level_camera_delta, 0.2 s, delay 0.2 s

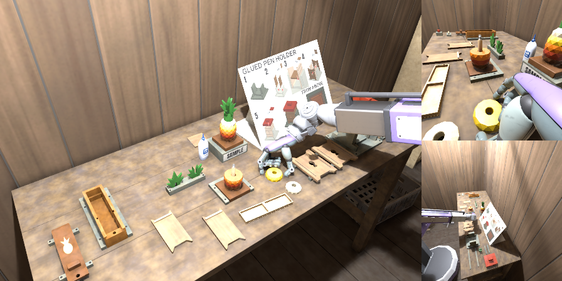R 203 746 777, -6 83 -56, -99 0 11, 38, tips 15 8 116, 15 87 117, 6 37 87, -9 32 78, -19 32 70. Base. Camera 756, 0 62 79, 100 1 0

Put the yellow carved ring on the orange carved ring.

R500505497500500500472t501514488i501487489m500500500r500500500l501501500
